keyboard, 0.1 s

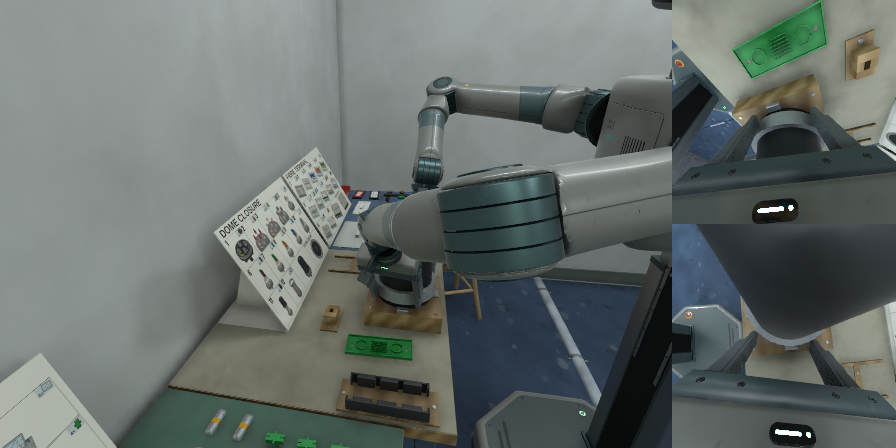R 187 517 839, -19 92 -36, -90 -2 43, 97. L 123 518 706, 20 91 37, -90 2 44, 97. Base. Camera 601, -2 41 91, 100 4 0

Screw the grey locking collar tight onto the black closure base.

R> d6 s5 e6 x2 L> a6 w5 e7 x2
